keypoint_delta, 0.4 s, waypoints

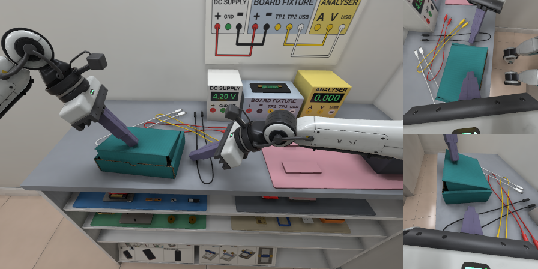R -22 406 366, -71 64 28, 37 0 93, 0. L -185 329 350, 41 90 10, 23 0 -97, 0. Base. Camera 1278, 0 66 75, 100 0 0

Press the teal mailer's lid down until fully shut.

R500500500 L501514496499501499499501499 B500500500
